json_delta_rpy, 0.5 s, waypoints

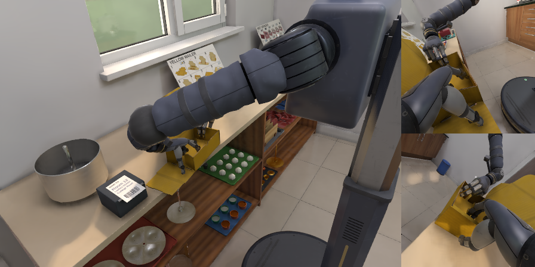R 522 -47 823, -1 33 -94, -16 93 33, 42, tips 15 19 124, 23 75 125, 6 75 125, -10 43 66, -21 39 59. L 452 133 816, -37 -22 -90, -6 97 -22, 96, tips 15 12 123, 23 -97 126, 6 -106 125, -9 -40 66, -24 -38 60. Base. Camera -121 715 1433, 56 -64 -52, -78 -62 -8

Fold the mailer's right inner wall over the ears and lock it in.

{"right": {"position": {"x": -6.6, "y": 4.9, "z": -31.9}, "rotation": {"roll": -0.7, "pitch": 3.9, "yaw": 0.9}, "thumb": {"thumb_x": 0.6, "thumb_y": 0.0, "thumb_z": 0.1}, "index": {"index_x": -0.2, "index_y": 0.7, "index_z": 0.1}, "middle": {"middle_x": 0.0, "middle_y": 0.5, "middle_z": -0.6}, "ring": {"ring_x": -0.6, "ring_y": -1.0, "ring_z": 14.5}, "little": {"little_x": 0.1, "little_y": 0.3, "little_z": 0.0}}, "left": {"position": {"x": -3.7, "y": 2.5, "z": -10.7}, "rotation": {"roll": 0.2, "pitch": 1.6, "yaw": -0.8}, "thumb": {"thumb_x": 0.0, "thumb_y": 0.4, "thumb_z": -0.5}, "index": {"index_x": 3.0, "index_y": 2.0, "index_z": 1.0}, "middle": {"middle_x": 0.4, "middle_y": 0.1, "middle_z": -0.7}, "ring": {"ring_x": -1.0, "ring_y": 0.0, "ring_z": 2.1}, "little": {"little_x": -0.5, "little_y": -0.1, "little_z": 0.7}}}
